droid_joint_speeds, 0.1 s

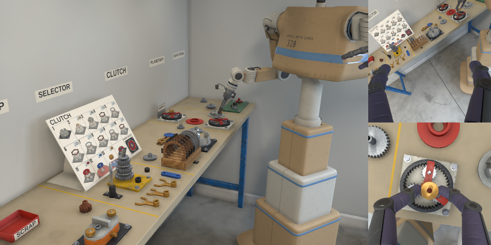R joints -27 5 13 120 14 -76 111, 238 -430 949, 27 -26 -93, -68 -73 1, 24, tips 0 -20 146, 0 20 146. L joints 71 119 -63 122 -45 57 129, 248 387 1342, 36 -77 -53, -92 -21 -32, 126, tips 0 75 146, 0 -74 147. Torso joints 728. Base. Camera 1275 1130 1511, -43 -84 -32, -89 46 0

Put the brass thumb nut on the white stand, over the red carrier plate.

[0.03, 0.01, -0.03, -0.10, 0.00, 0.06, -0.01, 0.93, 0.000, 0.000, 0.000, 0.000, 0.000, 0.000, 0.00, 0.00, 0.00, 0.00, 0.00, 0.00, 0.00, 0.00, 0.000, 0.000, 0.000, 0.000, 0.000, 0.000, 0.000, 0.000, 0.000, 0.00]
